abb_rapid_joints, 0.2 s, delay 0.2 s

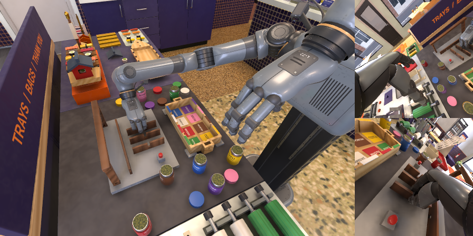R joints 54 43 -29 55 92 -90 -77, 656 -283 48, 0 0 -100, 3 100 0, 5, tips 17 35 123, 24 56 125, 6 57 124, -13 40 67. L joints 94 68 -51 129 84 -98 81, 483 72 375, 0 0 -100, -100 0 0, 96, tips 17 13 122, 29 -106 123, 6 -107 125, -18 -107 121. Torso joints 641. Base. Camera 726 222 620, -30 -62 -73, -91 43 1
T_ROB_R: MoveAbsJ [53.9,43.1,-28.6,55.4,92.3,-90.2,-76.8], vmax, fine, tool0;
T_ROB_R: g_MoveTo 4.7;
T_ROB_R: Set_thumb [16.8,35.3,123.3];
T_ROB_R: Set_index [24.3,55.9,125.0];
T_ROB_R: Set_middle [5.6,57.1,123.8];
T_ROB_R: Set_ring [-13.1,40.3,66.6];
T_ROB_L: MoveAbsJ [93.5,67.9,-51.4,128.9,84.1,-98.1,80.6], vmax, fine, tool0;
T_ROB_L: g_MoveTo 96.0;
T_ROB_L: Set_thumb [16.9,12.7,122.0];
T_ROB_L: Set_index [29.1,-106.0,123.5];
T_ROB_L: Set_middle [5.6,-106.9,124.6];
T_ROB_L: Set_ring [-18.0,-107.0,121.0];
Set_torso [641.3];
Set_base [0.0,0.0,0.0];

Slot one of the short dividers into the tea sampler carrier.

T_ROB_R: MoveAbsJ [47.8,50.9,-24.4,72.5,96.2,-92.5,-67.7], vmax, fine, tool0;
T_ROB_R: g_MoveTo 0.0;
T_ROB_R: Set_thumb [19.1,58.3,114.1];
T_ROB_R: Set_index [23.3,44.7,119.4];
T_ROB_R: Set_middle [5.6,46.1,118.6];
T_ROB_R: Set_ring [-13.2,40.3,61.6];
T_ROB_L: MoveAbsJ [93.5,67.9,-51.4,129.0,84.1,-98.2,80.8], vmax, fine, tool0;
